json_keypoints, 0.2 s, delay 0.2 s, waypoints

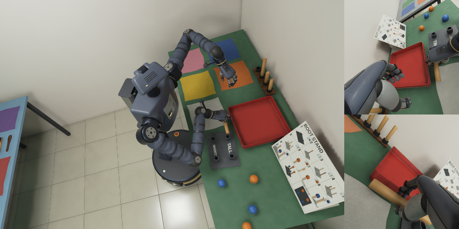R 418 129 64, 27 2 -96, 87 43 25, 18, tips 16 30 124, 24 64 125, 6 63 125, -10 41 57, -21 41 52. L 404 292 273, 0 1 -100, -81 58 0, 50, tips 14 -14 124, 21 -79 126, 4 -79 125, -12 -80 122, -28 -82 110. Base. Camera 599 -632 1489, -33 43 -84, 93 31 -21
{"right": {"points": [385.6, 127.1, 179.7, 401.7, 121.0, 59.4, 435.0, 137.3, 69.2], "thumb": [15.5, 30.0, 124.0], "index": [23.9, 63.6, 125.0], "middle": [6.5, 63.3, 125.1], "ring": [-9.8, 41.2, 56.9], "little": [-21.3, 40.6, 51.9]}, "left": {"points": [403.8, 290.8, 392.9, 375.8, 311.9, 272.9, 432.4, 271.1, 272.8], "thumb": [14.4, -14.3, 124.2], "index": [21.0, -79.2, 125.6], "middle": [4.5, -78.9, 125.0], "ring": [-12.3, -79.9, 121.6], "little": [-27.6, -81.7, 109.7]}, "base": [0.0, 0.0, 0.000]}

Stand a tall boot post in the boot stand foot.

{"right": {"points": [396.9, 99.0, 205.8, 408.2, 120.9, 87.8, 429.4, 129.8, 93.9], "thumb": [16.3, 44.4, 120.0], "index": [22.9, 57.5, 123.4], "middle": [5.5, 55.7, 121.9], "ring": [-10.4, 41.7, 56.5], "little": [-21.1, 41.0, 51.5]}, "left": {"points": [403.7, 290.9, 392.7, 375.8, 311.9, 272.6, 433.2, 270.7, 272.9], "thumb": [14.5, -14.3, 124.2], "index": [22.1, -79.4, 125.7], "middle": [4.5, -79.0, 124.9], "ring": [-12.3, -80.0, 121.6], "little": [-27.6, -81.8, 109.7]}, "base": [0.0, 0.0, 0.001]}
